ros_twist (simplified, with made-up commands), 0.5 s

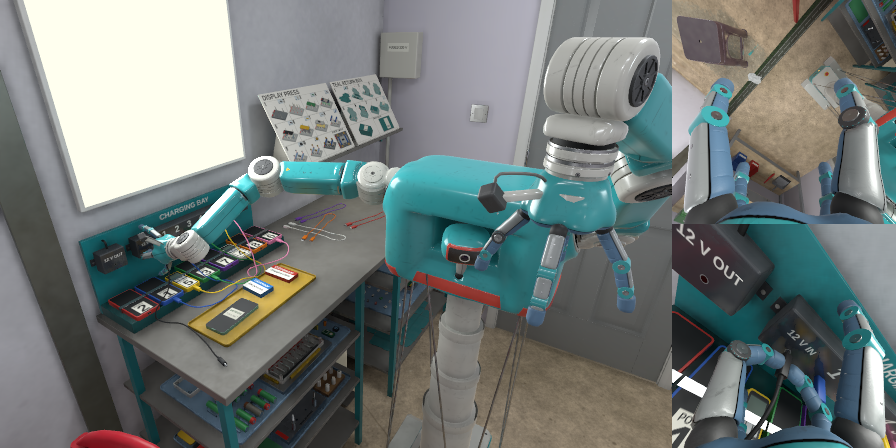R 411 -827 158, 1 -94 -33, -100 -1 0, 6, tips 0 -8 111, 76 0 121, 0 11 111, -75 0 121. L 538 220 488, 0 -1 -100, 0 -100 1, 126, tips 0 73 123, 73 0 123, 0 -73 123, -73 0 123. Base. Camera 989 243 741, -75 -51 -42, -56 83 -2

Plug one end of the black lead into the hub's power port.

right_twist: {linear: {x: 0.000, y: -0.016, z: 0.000}, angular: {x: 0.00, y: 0.00, z: 0.00}}
right_gripper: {position: 0.000}
right_thumb: {thumb_x: 0.000, thumb_y: 0.000, thumb_z: 0.000}
right_index: {index_x: 0.000, index_y: 0.000, index_z: 0.000}
right_middle: {middle_x: 0.000, middle_y: 0.000, middle_z: 0.000}
right_ring: {ring_x: 0.000, ring_y: 0.000, ring_z: 0.000}
left_twist: {linear: {x: 0.000, y: 0.000, z: 0.000}, angular: {x: 0.00, y: 0.00, z: 0.00}}
left_gripper: {position: 0.126}
left_thumb: {thumb_x: 0.000, thumb_y: 0.000, thumb_z: 0.000}
left_index: {index_x: 0.000, index_y: 0.000, index_z: 0.000}
left_middle: {middle_x: 0.000, middle_y: 0.000, middle_z: 0.000}
left_ring: {ring_x: 0.000, ring_y: 0.000, ring_z: 0.000}
cmd_vel: {linear: {x: 0.000, y: 0.000}, angular: {z: 0.000}}
